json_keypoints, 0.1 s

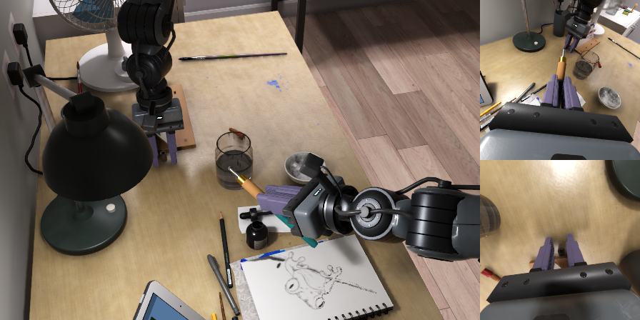R 499 -202 17, 5 20 -98, 97 -23 0, 27. L 409 89 145, 38 -80 -46, -90 -43 -1, 12. Base. Camera 690 576 799, -30 -64 -71, -90 44 -1
{"right": {"points": [492.4, -226.4, 134.0, 476.0, -196.7, 16.6, 521.4, -207.6, 16.7]}, "left": {"points": [363.5, 185.1, 200.1, 394.4, 82.1, 144.6, 423.7, 95.9, 144.8]}, "base": [0.0, 0.0, 0.000]}

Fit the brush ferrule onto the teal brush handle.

{"right": {"points": [492.3, -226.4, 134.1, 489.0, -199.8, 16.7, 508.4, -204.5, 16.8]}, "left": {"points": [363.5, 185.1, 200.2, 399.8, 84.6, 144.7, 418.3, 93.3, 144.9]}, "base": [-0.1, 0.3, 0.000]}
